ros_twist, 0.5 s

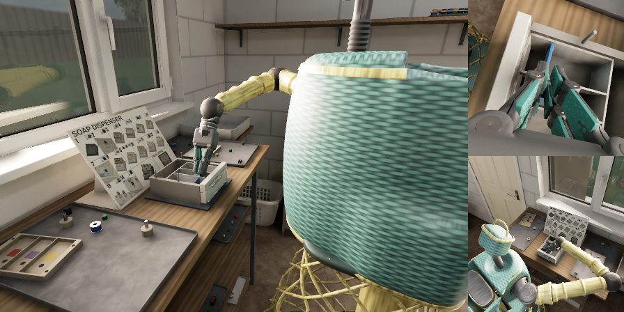R 510 43 993, -11 53 -84, 98 21 0, 7. Base. Camera -57 735 1397, 48 -79 -37, -85 -52 -1

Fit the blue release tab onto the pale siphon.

twist: {linear: {x: 0.001, y: 0.001, z: -0.015}, angular: {x: 0.00, y: 0.00, z: 0.00}}
gripper: {position: 0.000}
cmd_vel: {linear: {x: 0.000, y: 0.000}, angular: {z: 0.000}}
